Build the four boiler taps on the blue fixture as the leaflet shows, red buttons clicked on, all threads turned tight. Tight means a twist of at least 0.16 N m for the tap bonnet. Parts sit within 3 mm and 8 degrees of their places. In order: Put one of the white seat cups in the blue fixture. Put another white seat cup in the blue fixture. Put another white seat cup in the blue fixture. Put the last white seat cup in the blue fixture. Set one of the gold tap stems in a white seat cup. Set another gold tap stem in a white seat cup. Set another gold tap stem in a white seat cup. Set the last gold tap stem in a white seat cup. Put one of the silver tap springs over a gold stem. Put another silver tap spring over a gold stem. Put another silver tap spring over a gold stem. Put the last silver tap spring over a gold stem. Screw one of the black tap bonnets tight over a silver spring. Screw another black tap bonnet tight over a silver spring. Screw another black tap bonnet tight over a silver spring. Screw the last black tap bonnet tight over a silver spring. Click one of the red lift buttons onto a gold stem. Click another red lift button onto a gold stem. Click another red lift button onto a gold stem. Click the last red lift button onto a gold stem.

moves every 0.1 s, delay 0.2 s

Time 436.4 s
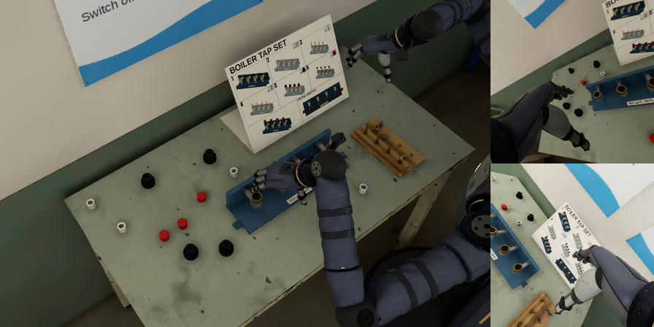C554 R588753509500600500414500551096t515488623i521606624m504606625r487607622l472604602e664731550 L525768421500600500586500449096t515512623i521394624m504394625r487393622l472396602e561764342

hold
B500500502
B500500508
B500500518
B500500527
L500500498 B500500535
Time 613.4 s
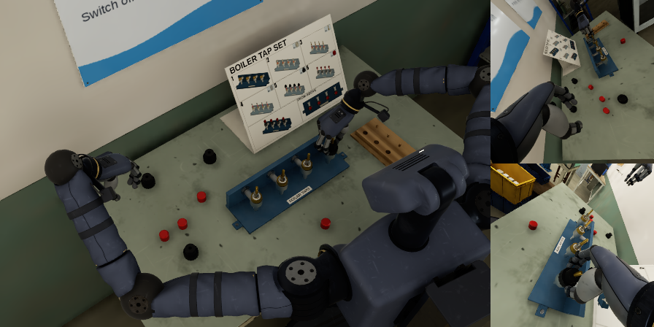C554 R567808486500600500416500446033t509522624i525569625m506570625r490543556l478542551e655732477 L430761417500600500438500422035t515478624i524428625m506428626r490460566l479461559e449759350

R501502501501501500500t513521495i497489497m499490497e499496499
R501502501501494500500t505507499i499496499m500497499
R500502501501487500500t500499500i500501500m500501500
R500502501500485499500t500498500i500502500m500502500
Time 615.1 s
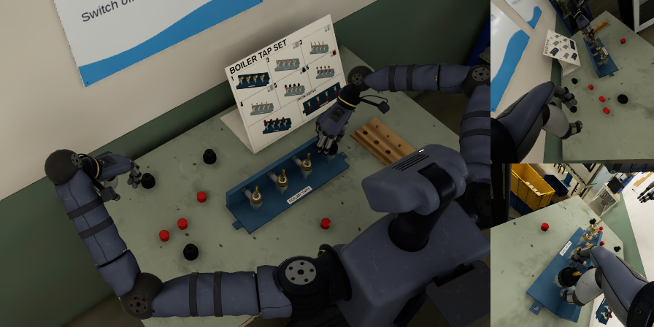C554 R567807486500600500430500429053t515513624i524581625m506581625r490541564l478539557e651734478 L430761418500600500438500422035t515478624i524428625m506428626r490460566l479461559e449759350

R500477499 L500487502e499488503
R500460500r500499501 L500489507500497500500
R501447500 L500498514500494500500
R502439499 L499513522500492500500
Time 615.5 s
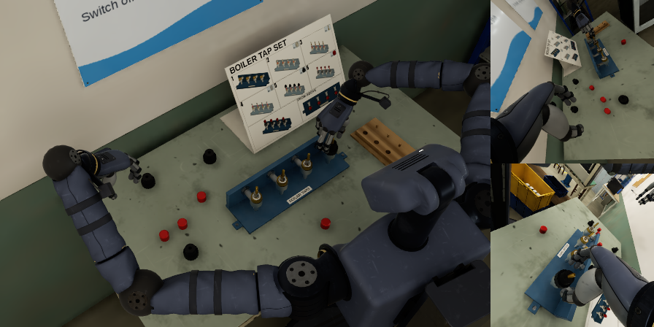C554 R567800486500600500430500429053t515513624i524581625m506581625r490541566l478539560e651732478 L430758418500600500438500421050t514486624i524420625m506420626r490460566l479461559e449756351

R505438497 L498527529500489500500
R515443492e515476485 L498539536500486500500
R529454485 L498546541500485500500
R544470478 L499549543500484500500
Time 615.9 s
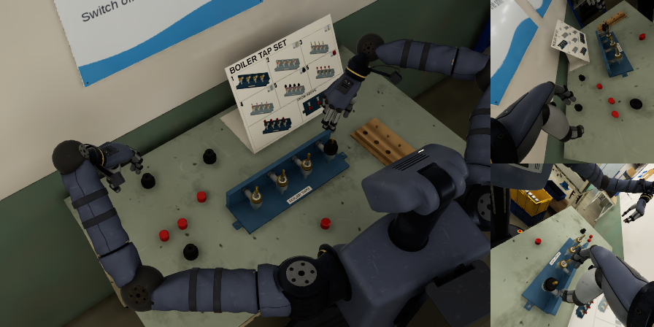C554 R569775485500600500430500429053t515513624i524581625m506581625r490540566l478539560e654722474 L429765429500600500450500413052t514487624i524420625m506419626r490460566l479461559e449758354

R555485473 L499550543501483501500
R559494470 L499550543501483501500
R560498469 L499550543501484501500
R559499469 L498550543501484501500
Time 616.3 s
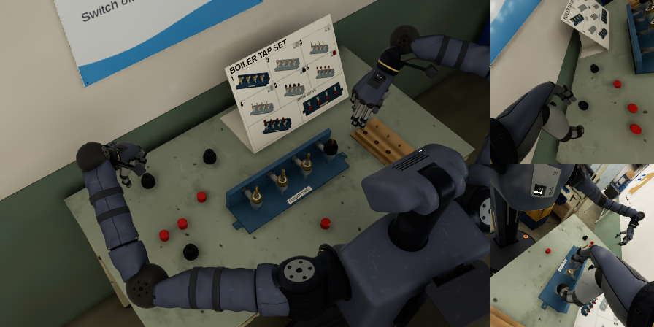C554 R588763475499600500429500429053t515513624i524581625m506581625r490540566l478539560e671719465 L428786447500600500472500404052t514487624i524420625m506419626r490460566l479461559e450766358

R559499469 L497550541501484501500
R559498469 L498547535500486500500
R558498470 L499542527500490500500
R555499471 L499532515501494501500
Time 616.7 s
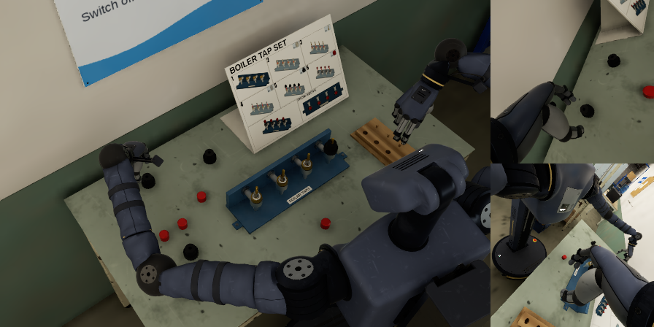C554 R613762462499600500429500429053t515513624i524581625m506581625r490540566l478539560e694732451 L428807465501600500494500400052t514487624i524420625m506419626r490460566l479461559e453774368

R549499474 L499522506
R537499480 L499511501
R524499488
R512500495
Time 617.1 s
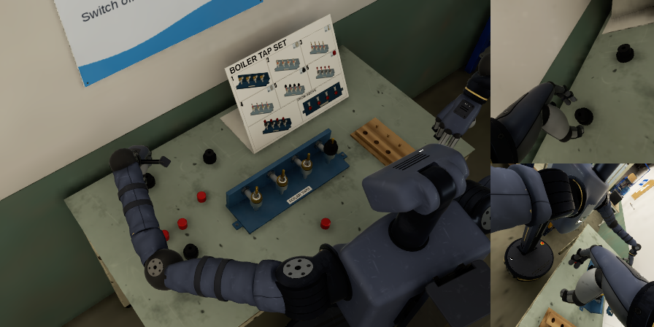C554 R635762450499600500429499429053t515513624i524581625m506581625r490540566l478539560e706753438 L428820470500600500502500400052t514487624i524420625m506419626r490460566l479461559e456779374

hold
hold
hold
hold
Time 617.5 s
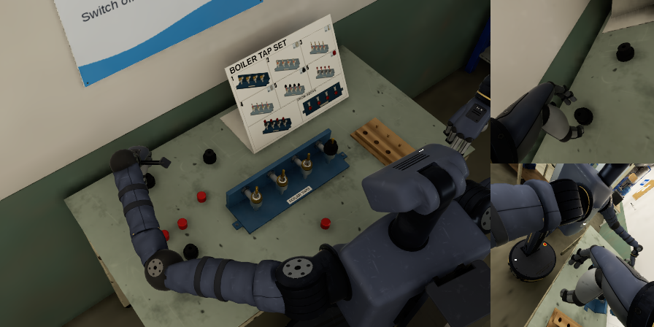C554 R640762448500600500430500429053t515513624i524581625m506581625r490540566l478539560e708759435 L427820470500600500502500400052t514487624i524420625m506419626r490460566l479461559e456780374

L500511500
L500522500
L500526500
L499522500
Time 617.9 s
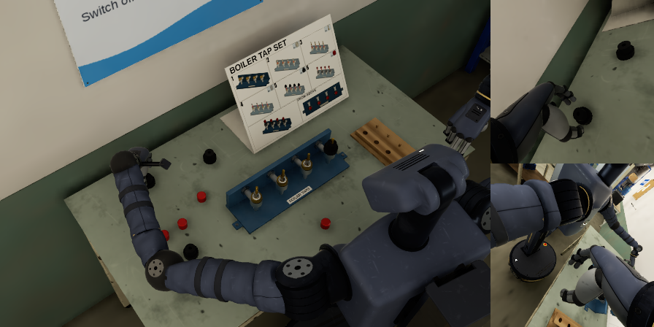C554 R640762448500600500430500429053t515513624i524581625m506581625r490540566l478539560e708759435 L427823470500600500502500400052t514487624i524420625m506419626r490460566l479461559e456780374

R500500499 L500514500
hold
hold
hold
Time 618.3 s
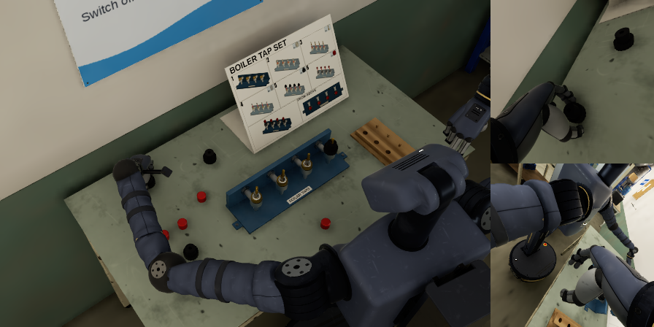C554 R640762448500600500430500429053t515513624i524581625m506581625r490540566l478539560e708759435 L427831470500600501502501400052t514487624i524420625m506419626r490460566l479461559e457784374

Lt501493500i500505500m500506500
hold
Li500505500m500506500
Lt500496500i500505500m500506500
Lt500496500i500505500m500506500
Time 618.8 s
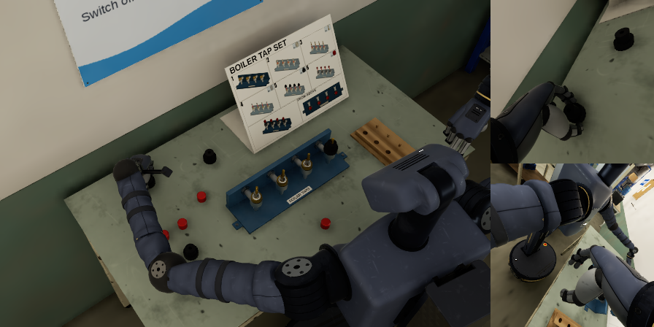C554 R640762448500600500430500429053t515513624i524581625m506581625r490540566l478539560e708759435 L427830470500600500502500400041t515481624i524424625m506425626r490460566l479461559e457784374

Lt500501500i500505500m500506500
Lt500495499i500502500m500502499
Lt501484497i499506499m500506498r500499498l500499498
Lt502473494i499509498m500509496r500500497l501500497
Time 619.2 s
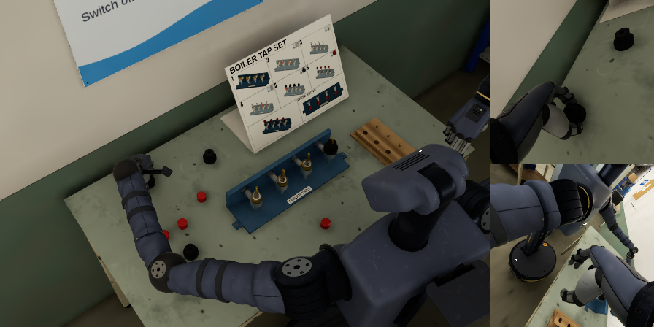C554 R640762448500600500430500429053t515513624i524581625m506581625r490540566l478539560e708759435 L427830470500600501502501400038t515482625i524428626m506429626r490460566l479461559e457784374

Lt502473493i499511497m499511496l501499497
L500495500t502473492i499514496m499514495r500500497l501499497
L501487500500499500500t502477494i498512497m500513496r500500497
L506479500t502482496i498510498m500511497l500500498
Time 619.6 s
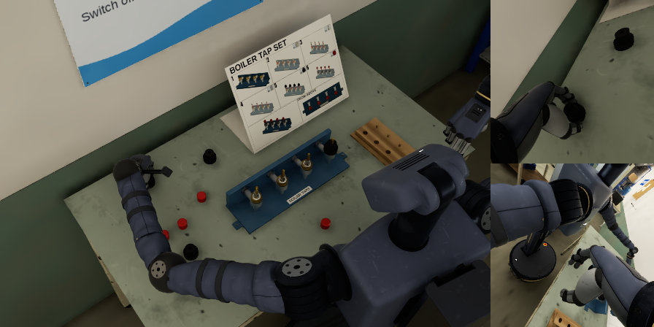C554 R640762448500600500430500429053t515513624i524581625m506581625r490540566l478539560e708759435 L427830470500600500502500400035t515478624i524428625m506428626r490460563l479460556e457784374

L516474500500498500500r500500497l500500498
L530473500499497500500l500500498
L546475501499495500500t501480495r500499497l500499498
L559478501500494500500t501477494i499512498m500512496l500499498
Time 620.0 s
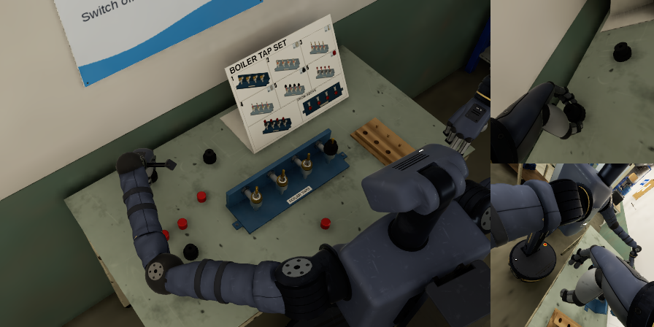C554 R640762448500600500430500429053t515513624i524581625m506581625r490540566l478539560e708759435 L432821470500600500504500400035t516479625i523428625m506429626r490460560l479460554e456782372

L565480501500494500500t501474492i499513497m500513495e498497496
L565481502500493499500t501473492i499514497m500514495r499499499
L565481502500493499500l500499499
L566482502500493499500
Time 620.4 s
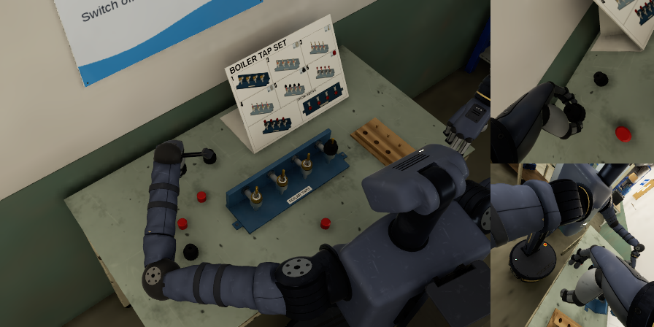C554 R640762448500600500430500429053t515513624i524581625m506581625r490540566l478539560e708759435 L457812471499600500513500401034t515478624i524428625m506429625r490459557l478459552e455781368

L566481502499493499500r500499499
L566481502499493500500
L566481502500493500500
L566481501500493500500e519497544
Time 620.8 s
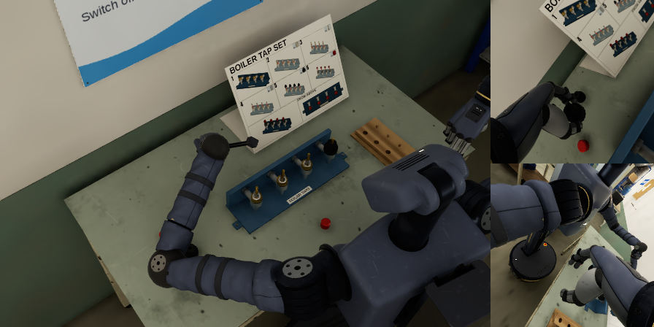C554 R640762448500600500430500429053t515513624i524581625m506581625r490540566l478539560e708759435 L485804471500600500523500403034t515478624i524429625m506429625r490458556l478458551e457781376

L566481501500493500500
L566481502499493500500
L566481502499493499500e531481550
L564483501500494499500e528465545
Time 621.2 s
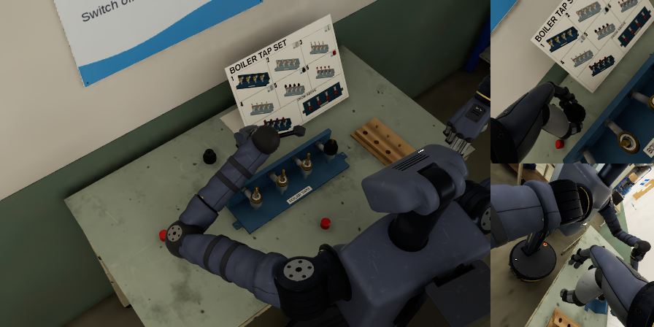C554 R640762448500600500430500429053t515513624i524581625m506581625r490540566l478539560e708759435 L513796471499600501533501406034t515478624i524429625m506429625r490458556l478458551e465781394

L560485501500494500500e529457541
L550490501499495500500t503473492r500499500e528461533
L536497501500496500500e522471522
L522505500e514483512
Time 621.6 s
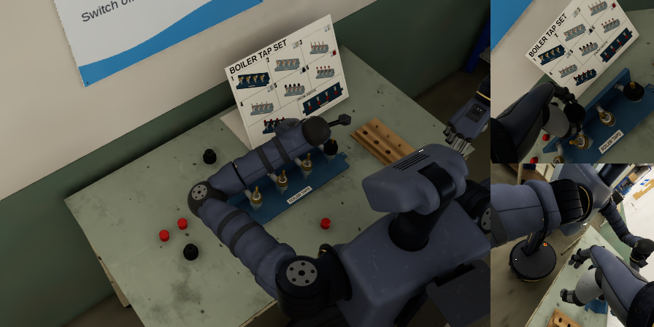C554 R640762448500600500430500429053t515513624i524581625m506581625r490540566l478539560e708759435 L540789472500600500542500409034t515478624i524429625m506429625r490458556l478458551e479769414

L511510500500499499500e504492504
L504509500e501496501
L500505500
hold
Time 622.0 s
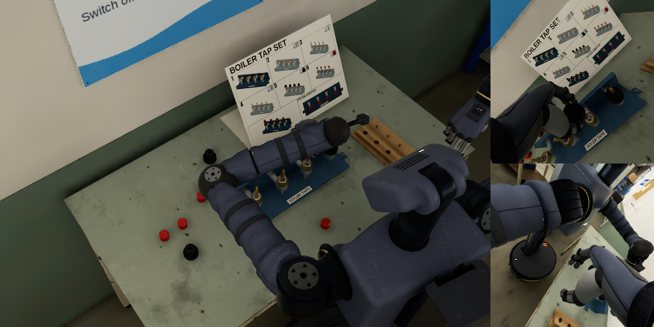C554 R640762448500600500430500429053t515513624i524581625m506581625r490540566l478539560e708759435 L548792472500600500545500411034t515478624i524429625m506429625r490457556l478458551e485760421

hold
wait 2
L500502499
L500505499e498496499
L500506500e498492499
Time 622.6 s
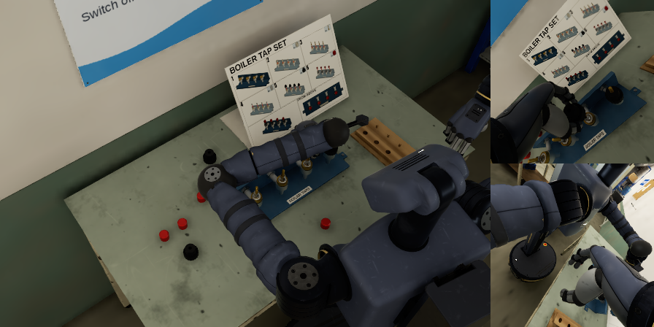C554 R640762448500600500430500429053t515513624i524581625m506581625r490540566l478539560e708759435 L548792472500600500545500411034t515478624i524429625m506429625r490457556l478458551e485760421

L500506500e498493499
L500509499e499500499
L500513499e499506499
L500515500e499507499
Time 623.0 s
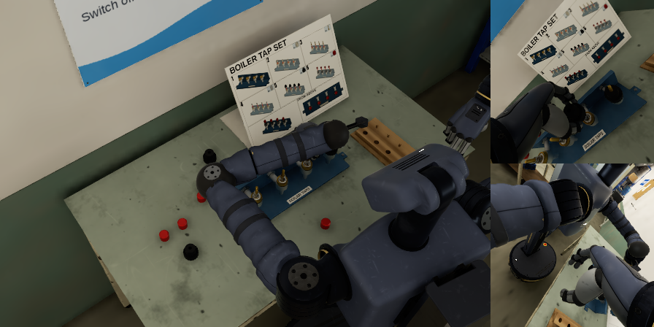C554 R640762448500600500430500429053t515513624i524581625m506581625r490540566l478539560e708759435 L548795472500600500545500411034t515478624i524429625m506429625r490457556l478458551e484758420

L500515500
L500511500
L500509500
L500510500
